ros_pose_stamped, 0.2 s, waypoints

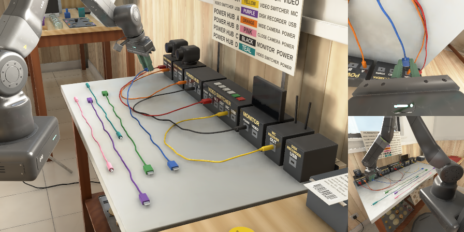R 427 487 77, 27 28 -92, -73 68 0, 19. Camera 549 -1052 534, -1 92 -40, 100 1 0
pose: {position: {x: 0.4267, y: 0.4866, z: 0.0771}, orientation: {x: -0.389, y: 0.900, z: 0.077, w: 0.182}}
gripper: {position: 0.0189}

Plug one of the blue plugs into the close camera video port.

pose: {position: {x: 0.4489, y: 0.4860, z: 0.0770}, orientation: {x: -0.316, y: 0.924, z: 0.070, w: 0.203}}
gripper: {position: 0.0004}
